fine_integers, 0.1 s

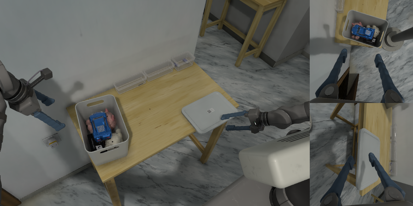R 375 -386 42, 64 44 -64, 63 19 76, 50. L 622 297 327, 7 -34 -94, -99 5 -9, 95. Camera 63 284 993, 50 -36 -79, -55 -84 4
37519,-38617,4212,14243,21546,11301,5002,62155,29700,32707,19996,-21342,4480,9482

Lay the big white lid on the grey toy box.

37216,-38398,3688,13633,20210,11965,5002,62154,29713,32700,20001,-21343,4473,9481
